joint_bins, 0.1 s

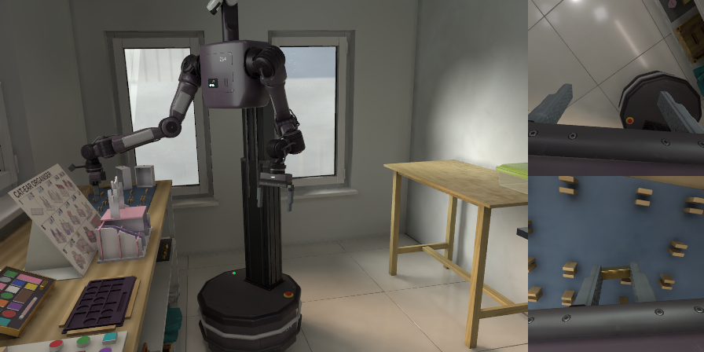R joints 25 5 26 56 34 -78 -32, 506 -432 795, 0 0 -100, -45 -89 0, 35. L joints -31 -9 43 116 -61 -68 30, 245 370 832, 17 3 -99, 17 -99 0, 110. Torso joints 850. Base. Camera 1285 1210 1251, -74 -63 -22, -64 77 -3

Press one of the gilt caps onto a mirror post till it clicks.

128 128 128 128 128 128 128 58 128 128 128 128 128 128 128 255 128 128 128 128
